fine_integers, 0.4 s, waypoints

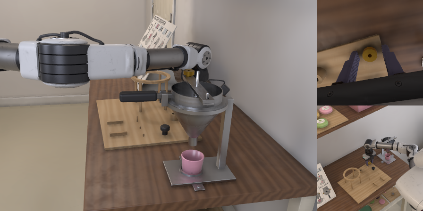R 817 -78 22, 1 0 -100, -1 -100 0, 44. Camera 554 -842 429, 19 90 -38, 98 -20 2
81749,-7788,2228,-31403,155,-150,4352

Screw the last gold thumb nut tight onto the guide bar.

81748,-7779,2233,-31405,206,-198,352
